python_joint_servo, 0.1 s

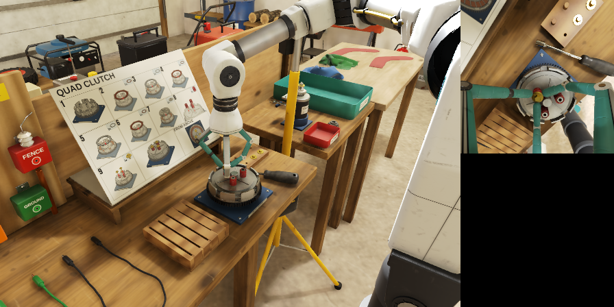R joints 94 46 -113 101 -91 69 47, 477 -176 53, -1 0 -100, -99 -13 1, 22, tips 0 -17 166, 16 9 167, -15 8 167. Torso joints 434. Base. Camera 59 414 591, 48 -69 -54, -82 -57 0
arm.servo_j([1.638, 0.808, -1.980, 1.756, -1.597, 1.209, 0.814])
arm.gripper.move(0.022)
arm.move_thumb(0.000, -0.017, 0.166)
arm.move_index(0.016, 0.009, 0.167)
arm.move_middle(-0.015, 0.008, 0.167)
torso.move(0.434)
base.move(0.000, 0.000, 0.000)

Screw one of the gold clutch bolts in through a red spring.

arm.servo_j([1.630, 0.804, -1.978, 1.753, -1.605, 1.210, 0.104])
arm.gripper.move(0.023)
arm.move_thumb(0.000, -0.018, 0.167)
arm.move_index(0.015, 0.008, 0.167)
arm.move_middle(-0.016, 0.009, 0.167)
torso.move(0.436)
